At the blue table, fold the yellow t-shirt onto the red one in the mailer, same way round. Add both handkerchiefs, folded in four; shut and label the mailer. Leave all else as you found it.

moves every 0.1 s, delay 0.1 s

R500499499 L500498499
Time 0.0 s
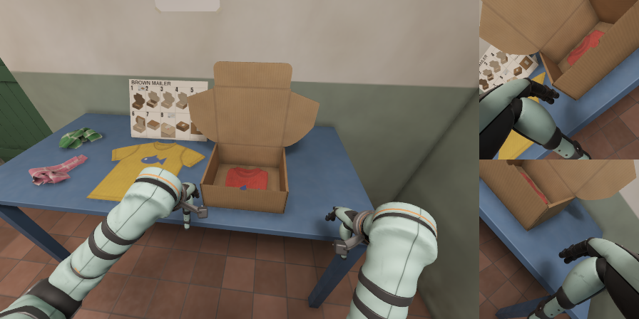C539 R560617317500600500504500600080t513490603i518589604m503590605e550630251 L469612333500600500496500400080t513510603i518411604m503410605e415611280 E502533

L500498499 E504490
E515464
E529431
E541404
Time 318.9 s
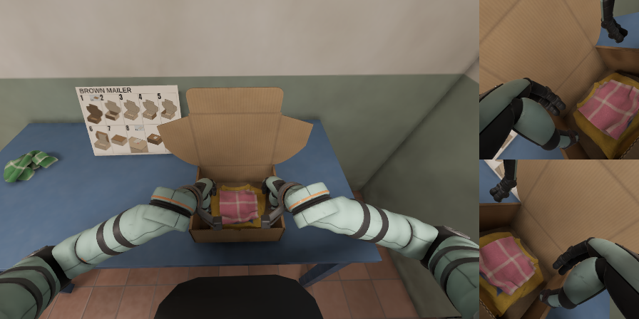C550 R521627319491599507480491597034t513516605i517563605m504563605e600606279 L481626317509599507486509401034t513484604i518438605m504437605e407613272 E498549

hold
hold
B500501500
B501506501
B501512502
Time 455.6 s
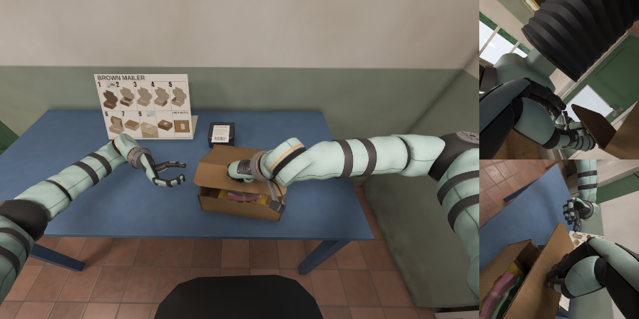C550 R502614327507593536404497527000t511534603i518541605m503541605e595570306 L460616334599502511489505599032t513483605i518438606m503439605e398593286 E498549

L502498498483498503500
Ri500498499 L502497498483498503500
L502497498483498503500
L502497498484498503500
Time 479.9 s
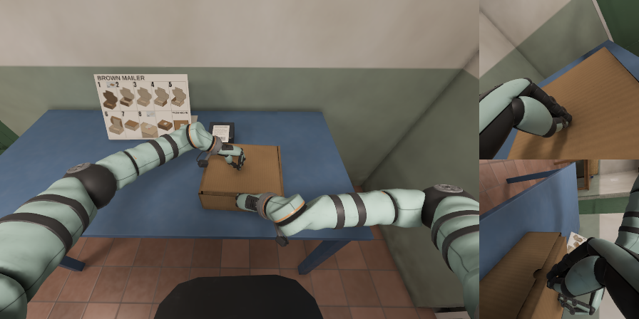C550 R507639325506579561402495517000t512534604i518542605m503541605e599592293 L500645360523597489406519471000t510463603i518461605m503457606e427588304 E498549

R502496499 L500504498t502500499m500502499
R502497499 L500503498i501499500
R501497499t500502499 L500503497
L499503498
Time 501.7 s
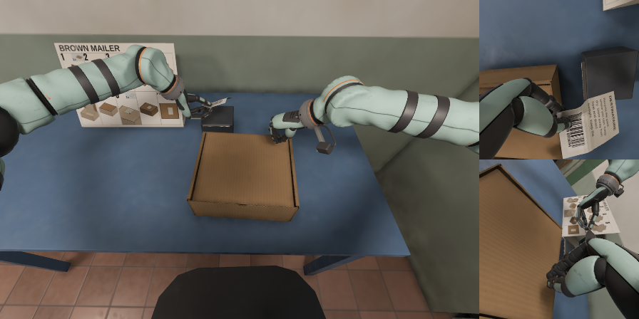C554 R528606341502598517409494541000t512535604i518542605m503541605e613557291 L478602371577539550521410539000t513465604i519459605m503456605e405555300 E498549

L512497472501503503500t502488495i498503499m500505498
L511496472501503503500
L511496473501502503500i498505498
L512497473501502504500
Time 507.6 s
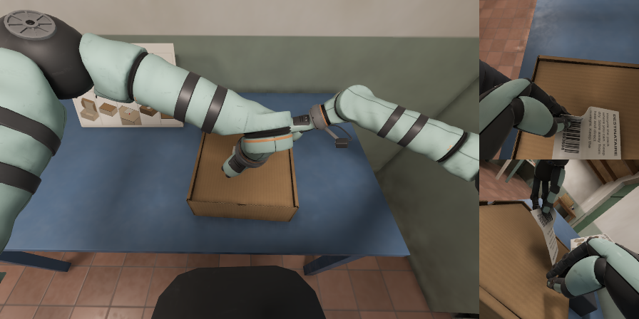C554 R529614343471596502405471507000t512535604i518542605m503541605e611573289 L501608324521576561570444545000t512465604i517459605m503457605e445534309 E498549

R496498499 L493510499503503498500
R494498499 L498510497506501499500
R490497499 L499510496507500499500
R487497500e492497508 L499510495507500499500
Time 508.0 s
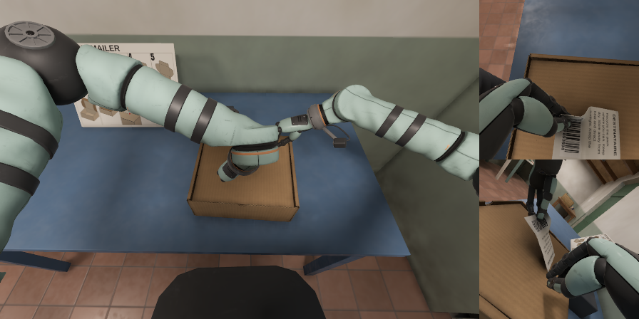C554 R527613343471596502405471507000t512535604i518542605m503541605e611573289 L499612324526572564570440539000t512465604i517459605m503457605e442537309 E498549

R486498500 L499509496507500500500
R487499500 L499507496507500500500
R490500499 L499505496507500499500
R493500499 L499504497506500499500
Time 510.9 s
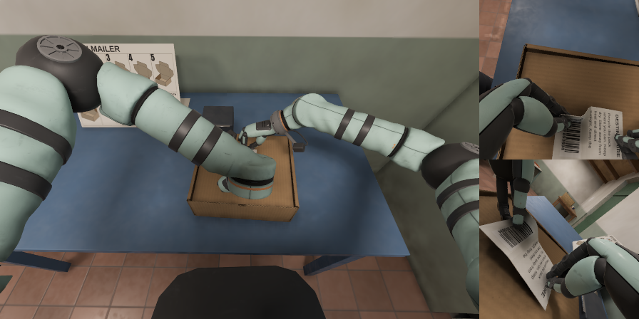C554 R506620345471596502405471507000t512534604i518542605m503541605e597577299 L499618323526562574569434530000t512465604i517459605m504457605e445540310 E498549

R500502499
R499502499
R499502499
R499502498
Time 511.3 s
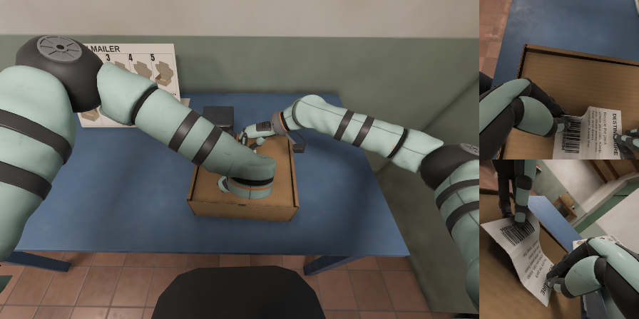C554 R506621345471596502405471507000t512535603i518542605m503541605e597578298 L499618323526562574569434530000t512465604i517460605m504457605e445540310 E498549

R499499499t501506498i500495498m500498499
Rt501507498i499494498
hold
hold
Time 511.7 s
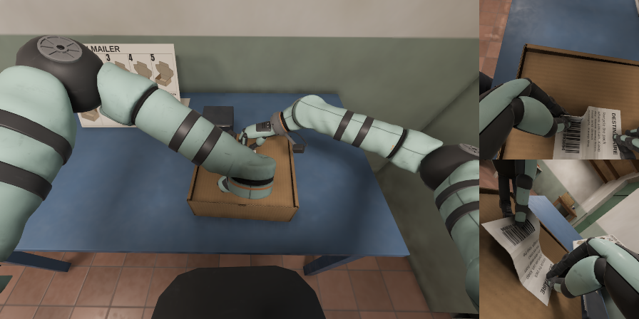C554 R506621345471596502405471507000t512536603i518542605m503541605e596578298 L499618323526562574569434530000t512465604i517460605m504457605e445540310 E498549

hold
Ri500495498m501498499
Rt501505498 Li500505498m500504498
Rt501500499i500499499m500500499 Lt504494498i500502499m500502499
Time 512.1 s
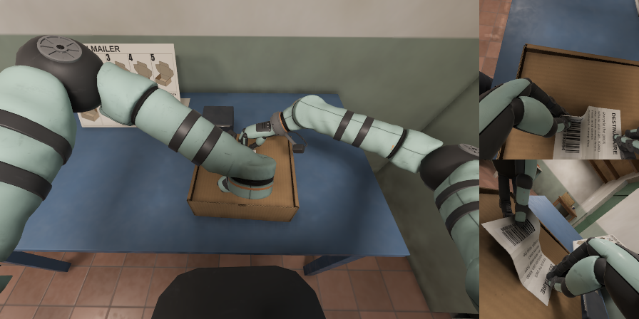C554 R506621345471596502405471507000t511536603i518541605m503541605e596578298 L499618323526562574569434530000t512465604i517460605m504457605e445540310 E498549

R500500498 Lt500501500i500499500m501500500
R500500497i500499500m500499500 L499498498m500499500
Rm500499500 Lt500502500i500498501m500498500
Rt501504499i500495498m500497499 L499498499t501502500i500496501m500497500
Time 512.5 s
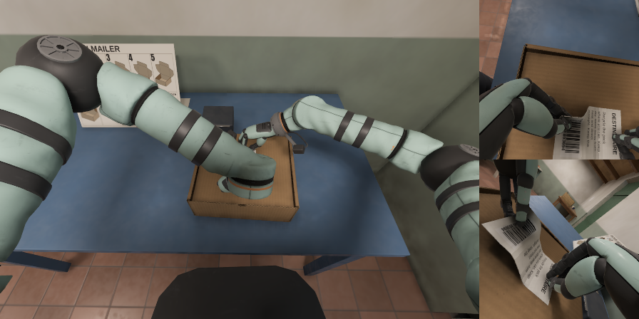C554 R507621345471596502405471507000t512536603i518542605m503541605e597578298 L499618322526562574569434530000t511467604i517460605m504457605e445540310 E498549

Rt501506499i499492497m500496499 L499498499t501503500i500495501m500496500
Rt501504499m500497499 L499498498t501509500i500485500m500491500
L498498498i500481499m500492500
Rt501504499 L498498498t501505500i500483498
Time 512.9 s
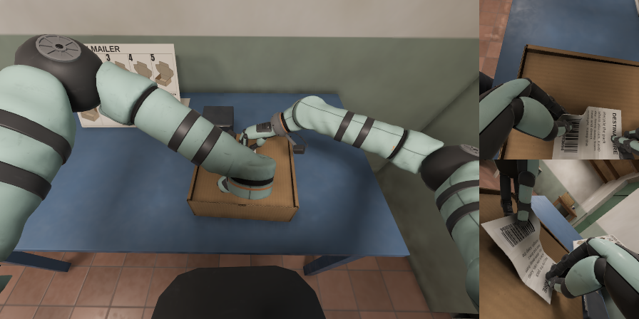C554 R507621345471596502405471507000t512536603i519540605m503540605e597578298 L499617322526562574569434530005t512471604i517456606m504452605e445540310 E498549

Rt501504499i498497499m501499499 L498498497i501487496m500497500
Rt501506499 L498498497
R499500499t502507498i498495498 Li501496499
Li500504502
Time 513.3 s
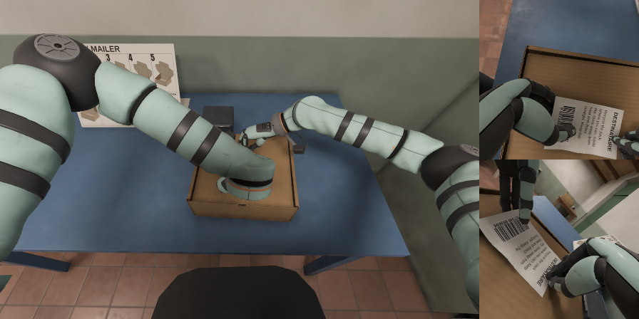C554 R506621345471596502405471507000t512536603i519541605m504541605e597578298 L498617322526562574569434530022t513476604i518438602m504446605e445540310 E498549

Li500508503
Li500508502
hold
L498498496
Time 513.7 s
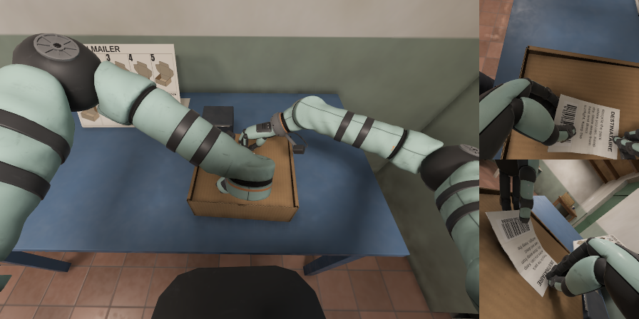C554 R506621345471596502405471507000t512537603i518541605m504541605e597578298 L498617322526562574569434530019t513476604i518443605m504445605e445540310 E498549

L496498493
Rt501501500i499498499m500499499 L494497491
Rt501500500 L493497489
Ri500498499 L492496488
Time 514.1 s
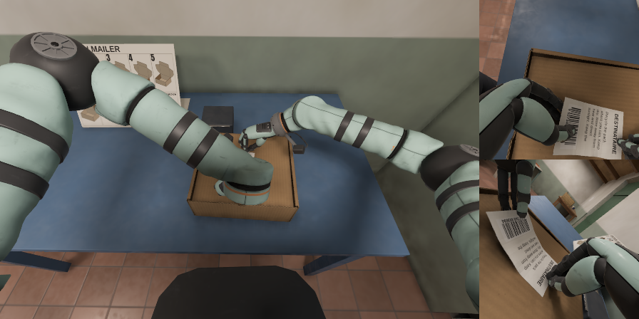C554 R506621345471596502405471507000t512537603i518542605m504541605e597578298 L497617319527562574569434530018t513476604i518445605m504445605e444539310 E498549

Rt501503498i500495498m500498499 L491494488
Rt501506498i500494498m500497499 L491492489
L493491490
Rt501503499i499496499m500498499 L496493494
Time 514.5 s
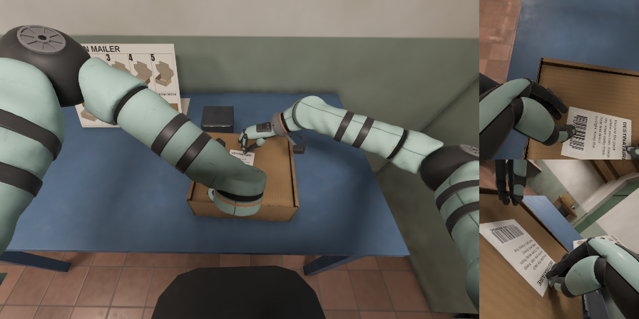C554 R506621345471596502405471507000t512537603i519542605m504542605e597578298 L494615315527562574569434530018t513476604i518445605m504445605e442537309 E498549

Rt500499500i499499500m500499500 L498497498
hold
Rt500500499i499498499m500499499
Rt501505498i499495498m500497498
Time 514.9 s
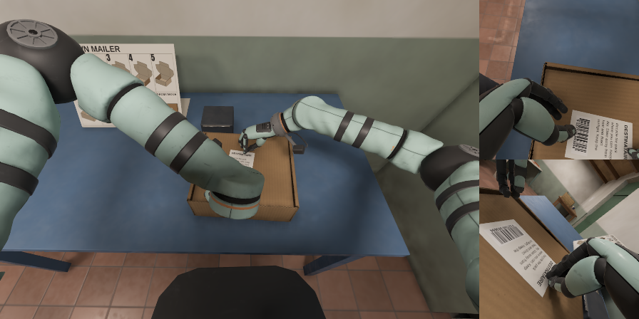C554 R506621345471596502405471507000t512537603i519542606m504542606e597578298 L493613313527562574569434530018t513476604i518445605m504445605e442536309 E498549

R501499499
R502500498t500499500i501500500m500499500
R503500497
R505500495
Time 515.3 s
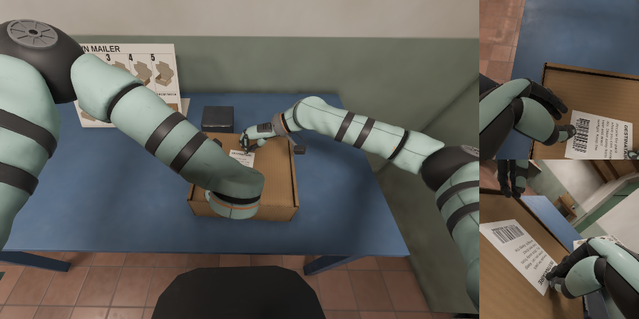C554 R507621345471596502405471507000t511537602i519540605m503541605e597578298 L493613313526562574569434530018t513476604i518445605m504445605e442536309 E498549

R505500495t501502499i500499499m500498499
R505500495t501505498i499497499m500497498
R504500496
Rt500499501i500502501m500499500
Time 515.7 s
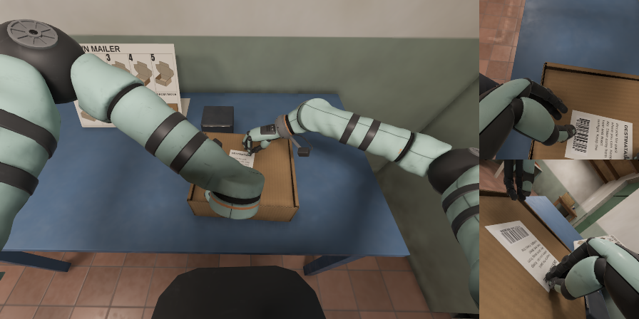C554 R509622343471596502405471507000t511536602i519540605m503541605e600578297 L493613313526562574569434530018t513476604i518445605m504445605e442536309 E498549

R500499498t501502499i500499499m501498499
Rt501505499i499496499
hold
Rt502506499
Ri499496498
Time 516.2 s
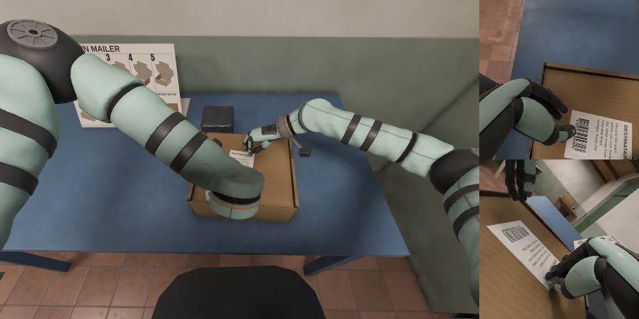C554 R510621343471596502405471507000t511537602i519541605m504542605e600578296 L493613313526562574569434530018t513476604i518445605m504445605e442536309 E498549

hold
Ri498495498
Rt502506499i498494498
L499498499t500503500i500498500m500497500
R499498498 L492494501500500498500t500508500i500492500m500492500
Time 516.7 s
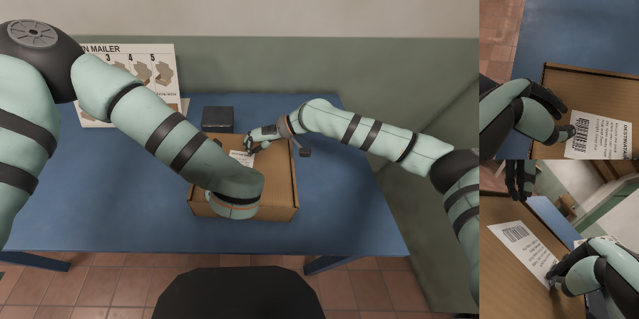C554 R510621343471596502405471507000t511538603i518542605m504542605e600578296 L493613313526562574569434530018t513476604i518445605m504445605e442536309 E498549

R498496498 L484488505499499495500t500513500i500487500m500486500
R495495497t502504498i499494498 L474484509498499492500t500517500i500483500m500483500
R493495494i499495498 L466481511498498490500t500518500i500482500m500482500
R493496493 L460486510499498490500t500519500i500482500m500482500
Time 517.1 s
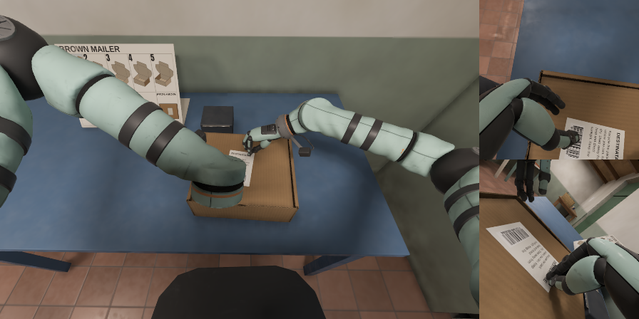C554 R509621342471596502405471507000t511538603i518541605m504542605e600578296 L486609316530561573564430532042t513488605i518433605m504433605e429534308 E498549

R494497495t503506498i499494498m500496498 L458493508499499491500t500517499i500484499m500483500
R495498495 L457497507498499492500
R496499495 L456498507498498492500
R497499496t502501500i499498499m500499499 L456499507499498491500
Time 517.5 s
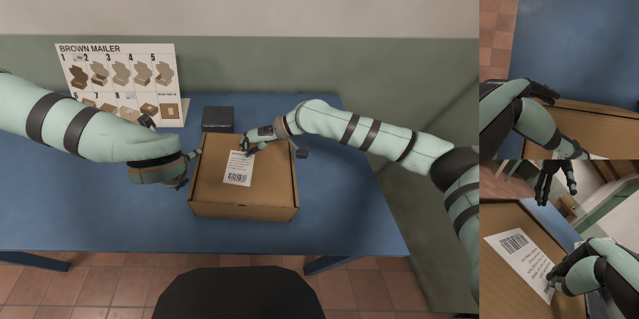C554 R507620340471596502405471507000t511537603i518540605m503542605e600577297 L469605320537558572552422535080t512508604i518412605m503412606e401533296 E498549

R496499496t502500500i500499500 L456499507499498491500
R496498495 L455499507498498492500
R496498495 L456499507498498492500
R497499496 L459499506499499492500e479494458
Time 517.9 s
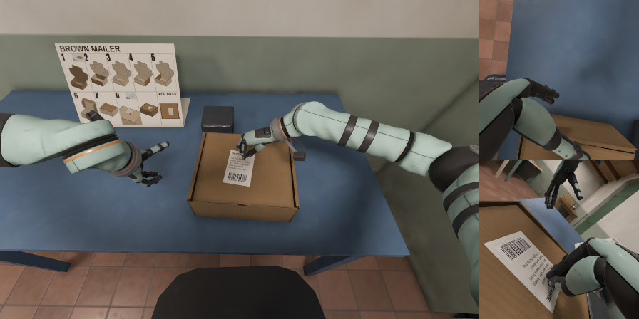C554 R505620339471596502405471507000t511537603i518542606m503542605e600577297 L449605324543555572540417539080t512510603i518411604m503410606e380534275 E498549

R497499496t501500499 L462499506499499493500e485494464
R497498496 L471498505499499494500
R497498496 L479498503500499496500
L489499502500499498500
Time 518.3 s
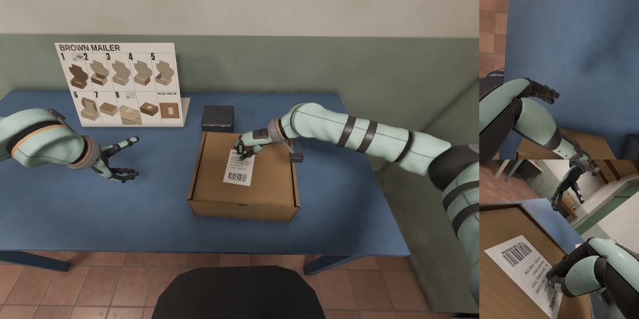C554 R504619337471596502405471507000t511536603i518542605m503542605e600577297 L433605326548551572530414541080t512510603i518411604m503410605e373532259 E498549

R500499498 L497499500
hold
hold
hold
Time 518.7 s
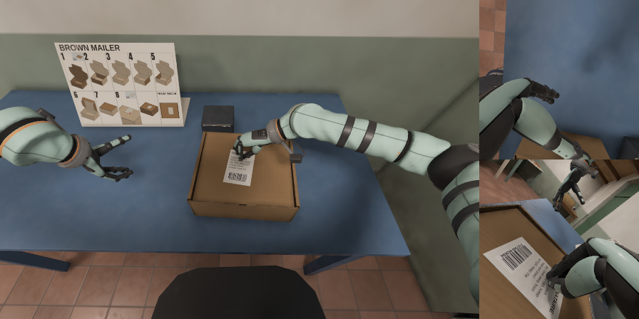C554 R503619337471596502405471507000t511536603i518542605m503542605e599577297 L430605327548550572528413541080t512510603i518411604m503410605e372532256 E498549

hold
hold
R502499498 L503499498
Ri500499499
hold
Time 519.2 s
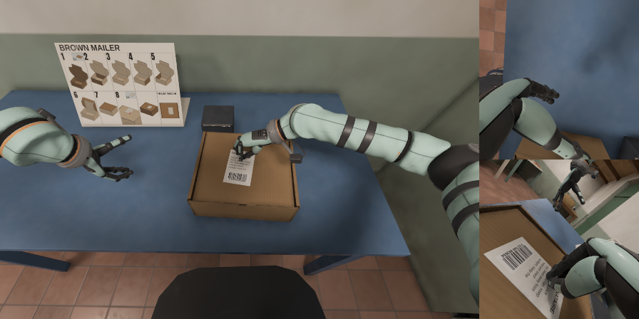C554 R503620336471596502405471507000t511536603i518542605m503542605e600577297 L430605327548550572528413541080t512510603i518411604m503410605e372532256 E498549

hold
R500500499i500499500
R500501499
R501503499
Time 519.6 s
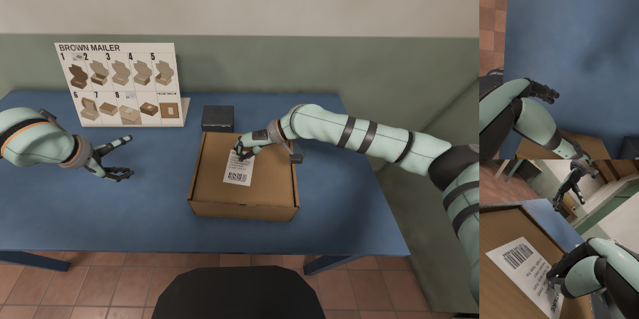C554 R503620336471596502405471507000t512536602i519542605m503542605e600577297 L430605327548550572528413541080t512510603i518411604m503410605e372532256 E498549

R501504499
R501502499
R501501499t501502500i499497499m500498500
Rt501506499i499494498m500497499
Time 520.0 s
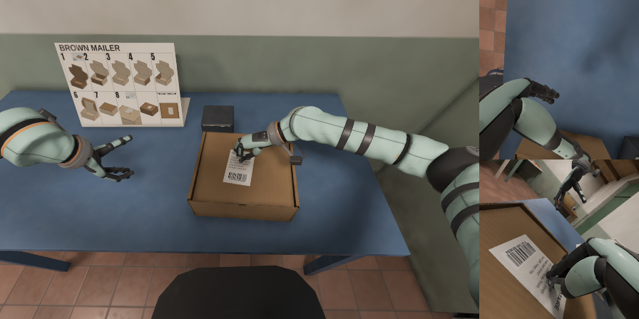C554 R503621337471596502405471507000t512537602i519542606m503542605e599578297 L430605327548550572528413541080t512510603i518411604m503410605e372532257 E498549

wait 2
Ri498495498
Rt502506499i498494498
R500497498
R500494495
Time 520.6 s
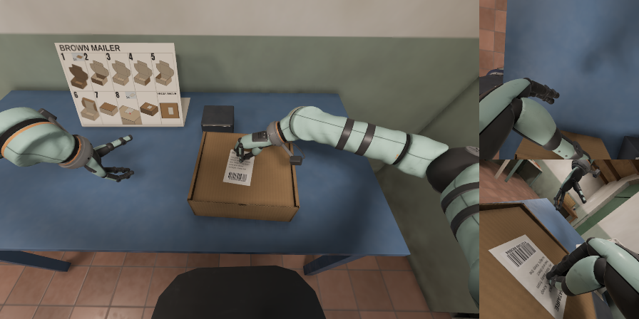C554 R503621336471596502405471507000t511538603i518541605m503542605e599578297 L430605327548550572528413541080t512510603i518411604m503410605e372532257 E498549

R499494489t502502499i499497499m501498499
R498496483t502501499i499498499
R498498483t502502499
R498501487t503507497i499494497m500497498
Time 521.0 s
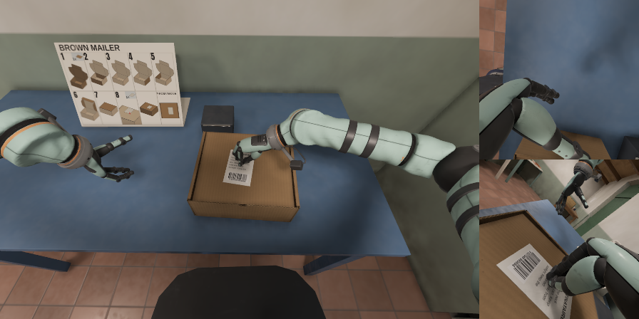C554 R503620331471596502405471507000t511537604i518541605m504542605e601577296 L430605327548550572528413541080t512510603i518411604m503410605e372532256 E498549

R499504493
R500505498
R501503499t502502500i500499500m500499500
R501502499t502501500i500501500
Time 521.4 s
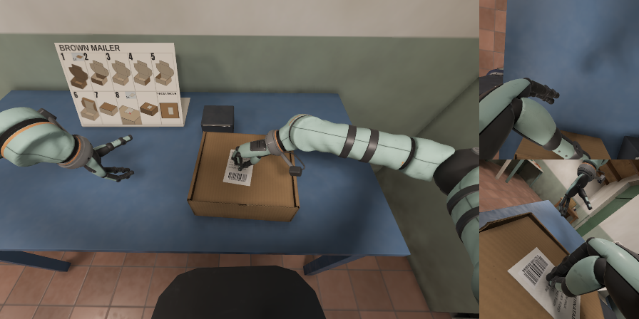C554 R502621329471596502405471507000t510537603i518539604m503542605e602577296 L430605327548550572528413541080t512510603i518411604m503410605e372532257 E498549

Rt502500500
Rt502504499i500497499m500497499
Rt503506498i500495498m501497498
Rt503507498i499495498
R500501499t503505498
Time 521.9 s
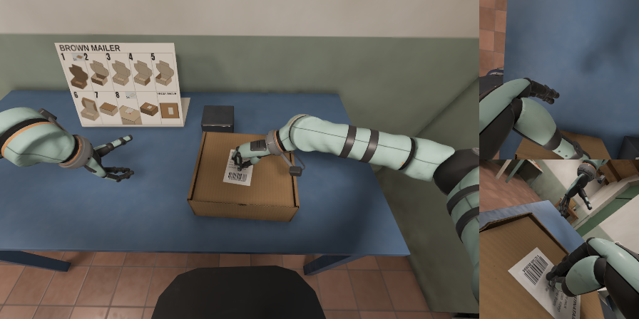C554 R502621329471596502405470507000t511538603i519540605m503542605e602578296 L430605327548550572528413541080t512510603i518411604m503410605e372532257 E498549

R500497497t503506498
R500494494
R499493489t502505499i499495498
R498495484e502493500
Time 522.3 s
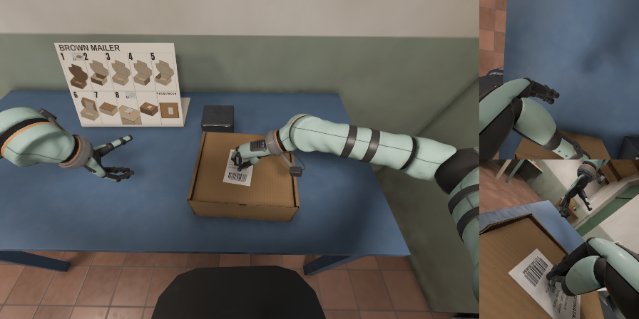C554 R502621328471596502405471507000t511538603i518541605m504542605e602577296 L430605327548550572528413541080t512510603i518411604m503410605e372532256 E498549

R498499484t503506498i499494498
R498502487
R499504492m500496498
R500505497
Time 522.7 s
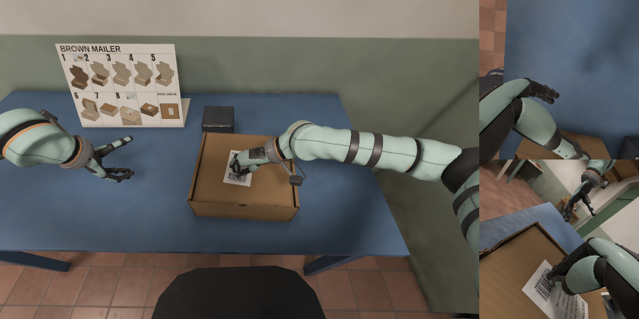C554 R501621323471596502405471507000t511538603i518541605m504542605e603576296 L430606327548550572528413541080t512510603i518411604m503410605e372532257 E498549

Rt502503499i500496499m500497499
R501501499t502500500i500499500m500499500
Rt502501499i500497499m500498499
Rt503506498i499494497m500496498
hold
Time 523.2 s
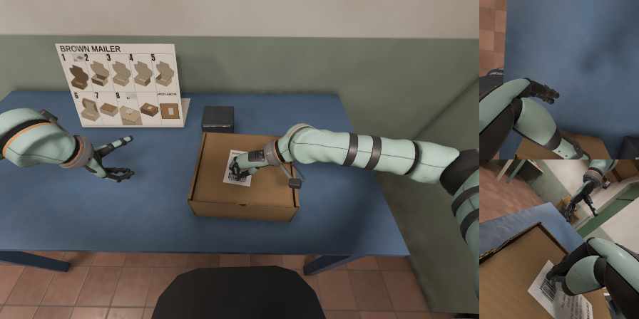C554 R501622322471596502405470507000t511538603i518542605m503542605e603577295 L430606327548550572528413541080t512510603i518411604m503410605e372532257 E498549

hold
R501498499
R501495499500500499500
R500491499499501495500i499494498
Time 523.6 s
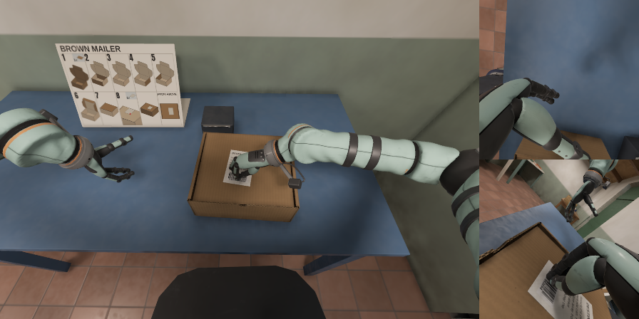C554 R501622322471596502405471507000t511539603i518541605m503542605e603577295 L430606327548550572528413541080t512510603i518411604m503410605e372532257 E498549

R499489499499503491500
R499492499500503493500
R500496499
hold
